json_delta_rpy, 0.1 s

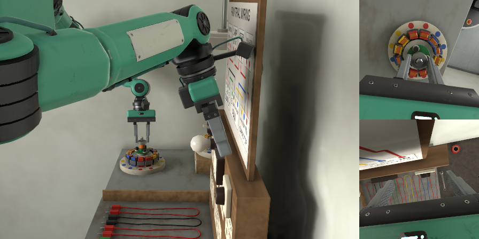R 573 -246 409, 35 0 -94, 0 -100 0, 110. L 337 536 112, 3 -24 -97, -99 -11 0, 34. Base. Camera 502 -928 653, -1 96 -30, 100 1 1

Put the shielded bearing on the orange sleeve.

{"left": {"position": {"x": 0.0, "y": -0.3, "z": -0.4}, "rotation": {"roll": 0.1, "pitch": 0.1, "yaw": 0.0}, "grip": 0.40}}
